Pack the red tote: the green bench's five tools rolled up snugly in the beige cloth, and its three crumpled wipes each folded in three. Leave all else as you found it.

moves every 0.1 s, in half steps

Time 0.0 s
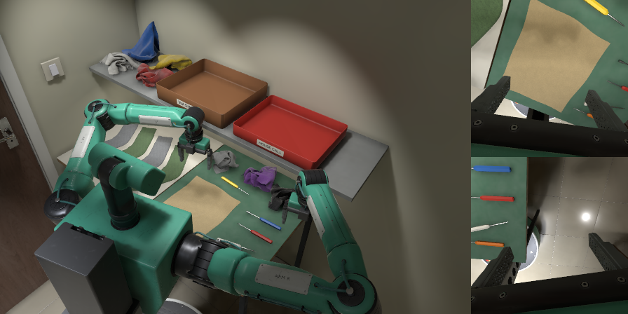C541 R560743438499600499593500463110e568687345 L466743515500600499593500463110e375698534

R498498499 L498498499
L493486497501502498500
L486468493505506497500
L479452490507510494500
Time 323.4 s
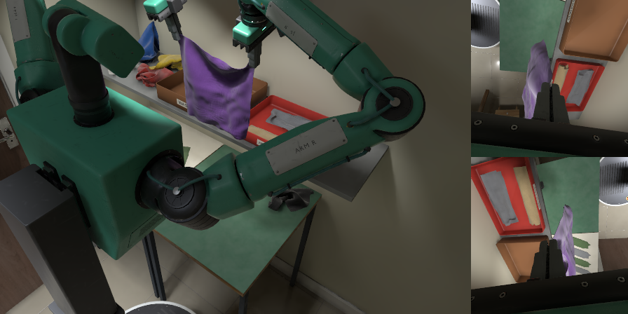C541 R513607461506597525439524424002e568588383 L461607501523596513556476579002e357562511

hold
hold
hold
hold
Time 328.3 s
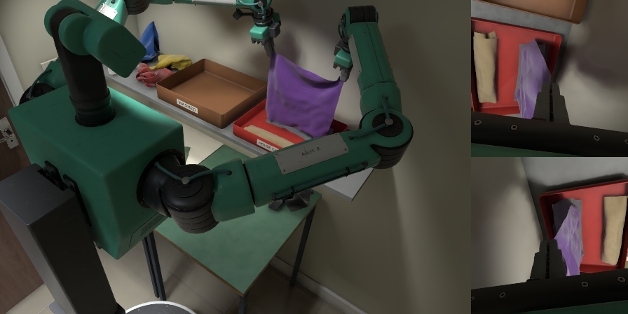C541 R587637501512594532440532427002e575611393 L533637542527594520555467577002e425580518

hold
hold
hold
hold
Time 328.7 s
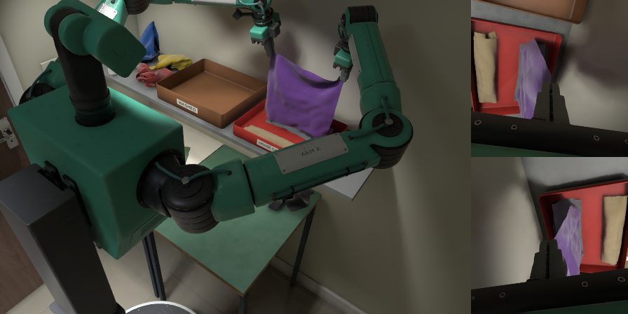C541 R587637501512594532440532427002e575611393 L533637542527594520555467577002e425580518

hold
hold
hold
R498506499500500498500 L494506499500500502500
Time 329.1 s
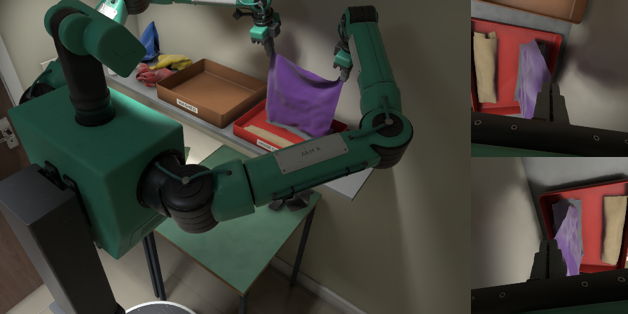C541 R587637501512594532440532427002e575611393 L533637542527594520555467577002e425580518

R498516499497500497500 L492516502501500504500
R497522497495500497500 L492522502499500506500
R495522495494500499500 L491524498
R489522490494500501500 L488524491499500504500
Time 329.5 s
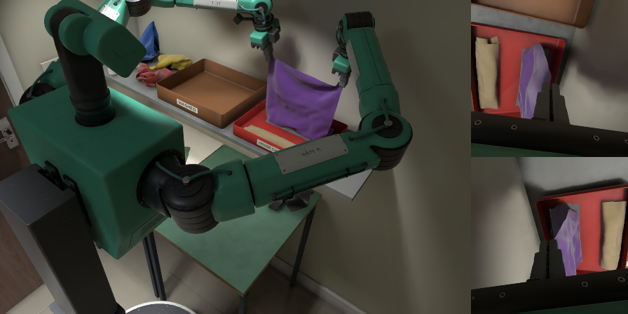C541 R587642500513595528440530426002e575613394 L532642542524595520556470577002e426582518

R484522483497500503500 L482522484497500503500
R481522480497498503500 L481522480495500503500
R480522478495498503500 L480524478495500503500
R481524480493500504500 L481524480495500503500
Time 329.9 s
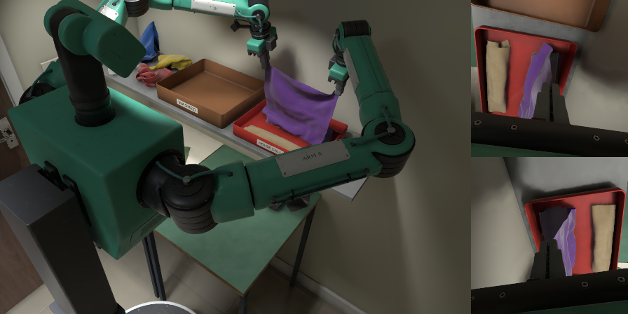C541 R583648496510596525440526424002e576615391 L529648537521596517557474578002e424583520

R481526482493500506500 L481526482495500505500
R481526482493500506500 L481526480493502506500
R481524480495500503500 L481524480493502504500
R480522478495498503500 L481522480495500503500
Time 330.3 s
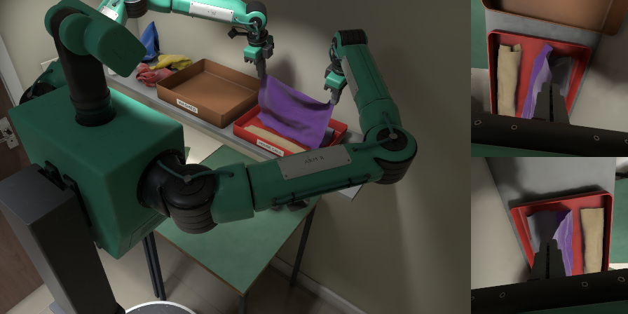C541 R580654492507598520439520423002e577618389 L526654533518598512559480578002e423584521

R481520480495498505500 L481520480495500503500e504506501
R483518481495500505500 L481518480495500503500
R484518483495500503500 L483518481495500503500
R484516485495500503500 L484516485497500503500
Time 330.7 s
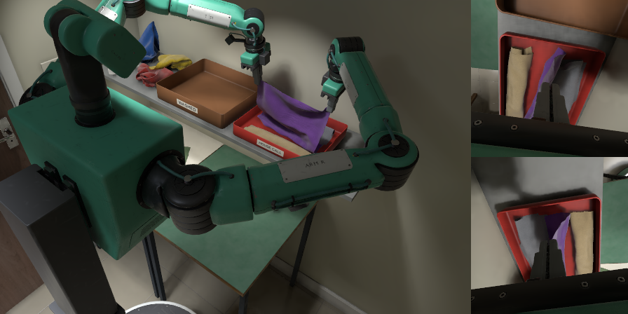C541 R577658488504599517439515422002e578620386 L523658529515599508559484579002e422584522

R485512489 L487512489497500503500
R490504492498500500500 L490506494
hold
hold
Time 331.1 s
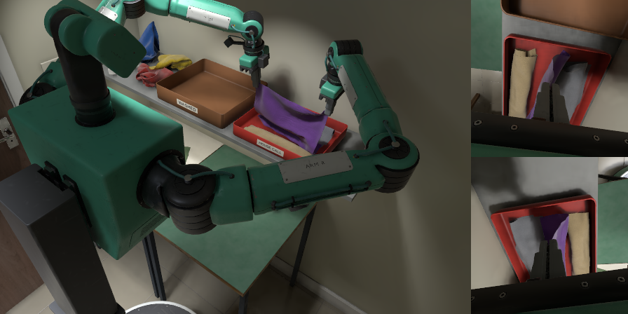C541 R576660487503599515439514422002e578620385 L522660528514599507559486579002e422585522

hold
hold
hold
L495498497
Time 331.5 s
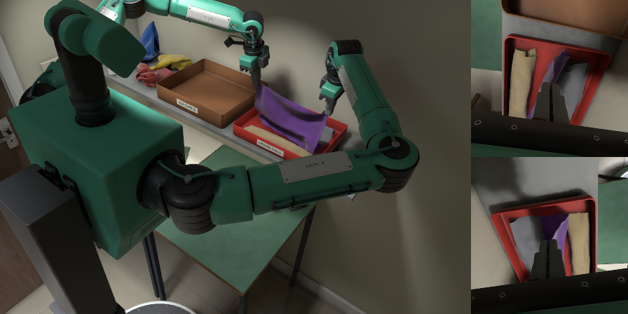C541 R576660487503599515439514422002e578620385 L522660528514599507559486579002e422585522

hold
R496498499 L496496499
hold
hold
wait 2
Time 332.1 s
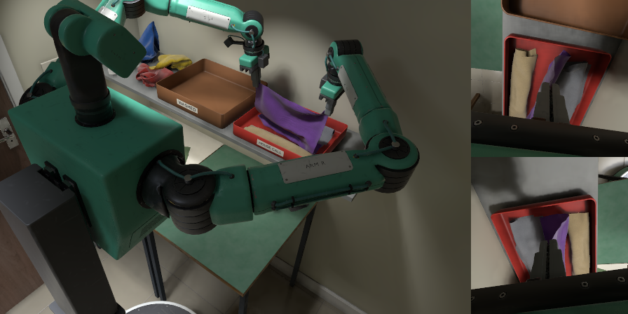C541 R576660487503599515439514422002e578620385 L522659528514599507559486579002e422585522

R500486502 L499488502
R503474505501500498500 L499476506502500500500
R504468509503500497500e495482514 L502470510503500497500
R504466509503500497500 L503468512503500497500
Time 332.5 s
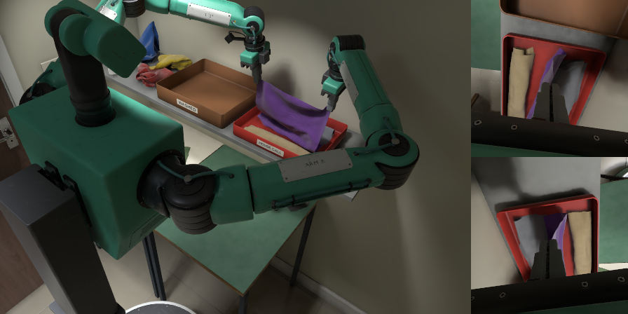C541 R578656488504599516439515422002e577618386 L523656529515599508559485579002e422584522

R507462513503500497500 L505464513503500497500
R510460514505500497500 L508464515503500497500
R512460516505500497500 L508462517505500497500
R514460517505500495500 L510462518505500497500
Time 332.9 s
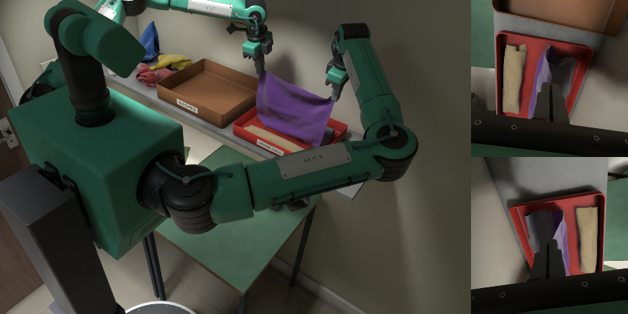C541 R580648491506598520439519423002e576615389 L525648533516598511559481579002e422582520

R513458520505500495500 L511460520505500495500
R511456522507500494500 L511460520507500494500
R514458525509500494500 L511460522507498494500
R516462525509500494500 L514462523507498494500
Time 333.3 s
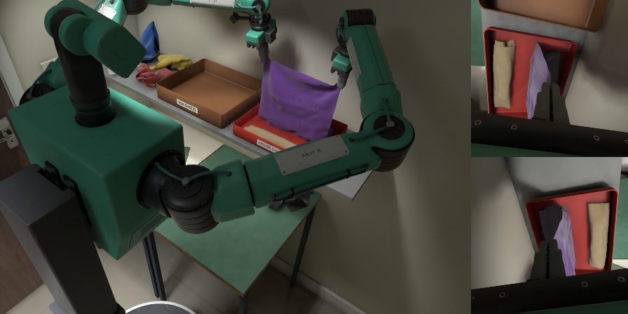C541 R584639496510597524440525424002e575611392 L528640537520597515558476578002e424581518

R517470527507502494500 L516468525507500494500
R519480526507502494500 L516476525507500494500
R517488529505500495500 L516484525507500494500e522506491
R517492529505500495500 L516490525507500494500
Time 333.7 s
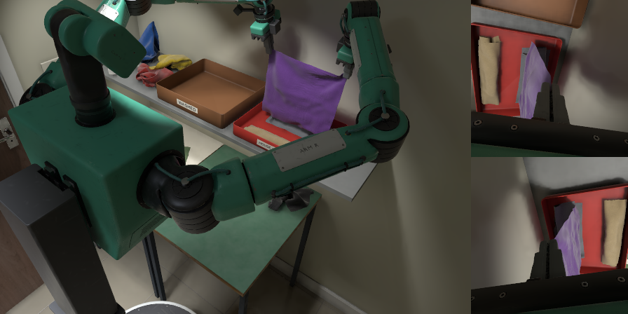C541 R589634502513595529440531426002e573610397 L533634543523595520556470577002e427581516

R517494527505500495500 L514492523505500495500
R513494522 L511494522505498497500
R505496511 L505496513
R499498502502500500500 L499498502
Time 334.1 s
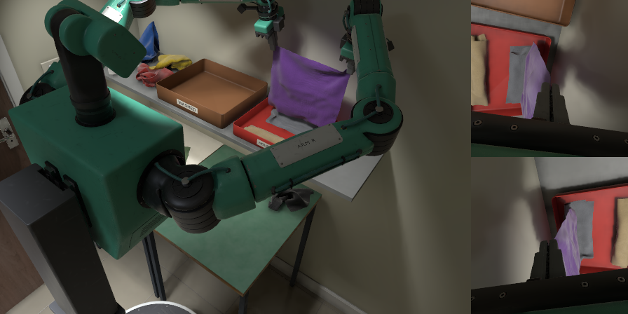C541 R593634507515594531441533426002e572609401 L536634548525594524555466576002e430582515

hold
hold
hold
hold
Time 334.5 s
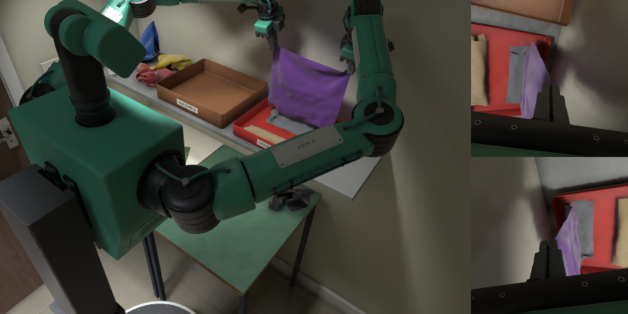C541 R593634507515594531441534427002e572610401 L536633547525594524555466576002e430582515

hold
R494498499
L496498499
hold
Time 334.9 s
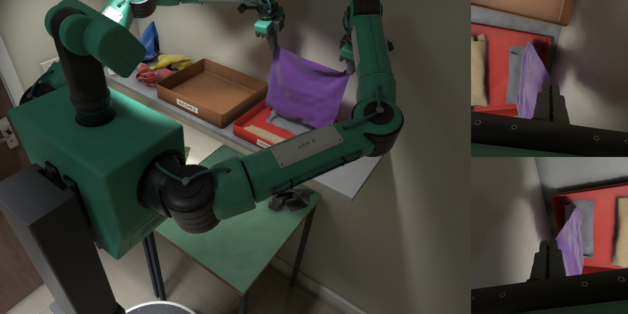C541 R593634507515594531441534427002e572610401 L536634548525594524555466576002e430582516

R496496499
hold
hold
hold
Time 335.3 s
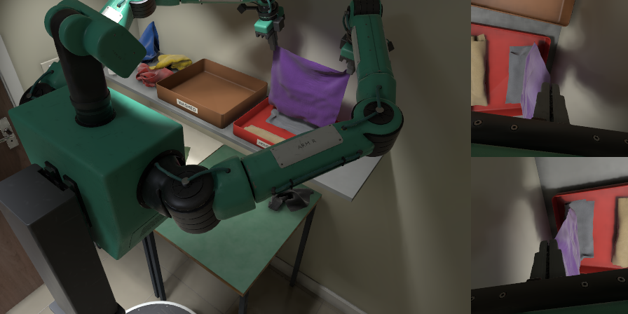C541 R593634507515594531441534427002e572609401 L536634548525594524555466576002e430582516

hold
hold
hold
hold
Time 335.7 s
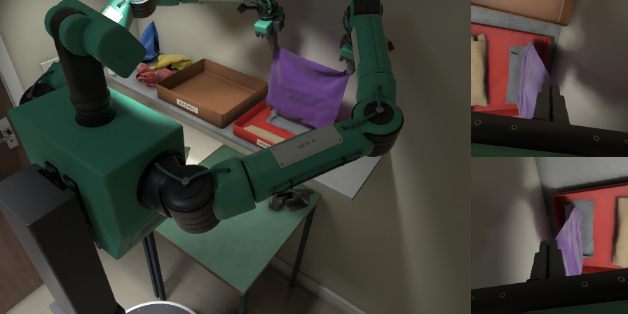C541 R593634507515594531441534427002e572609401 L536634548525594524555466576002e430582516

hold
hold
hold
hold
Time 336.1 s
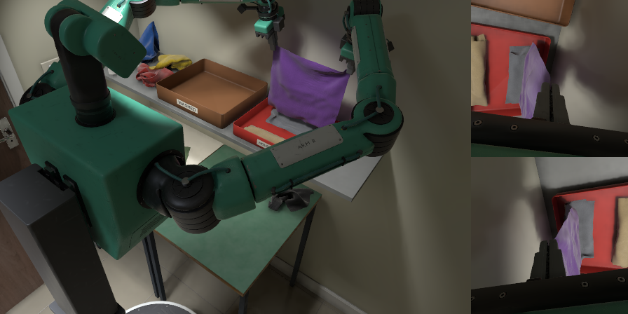C541 R593634507515594531441534427002e572609401 L536634548525594524555466576002e430582516

hold
hold
hold
hold
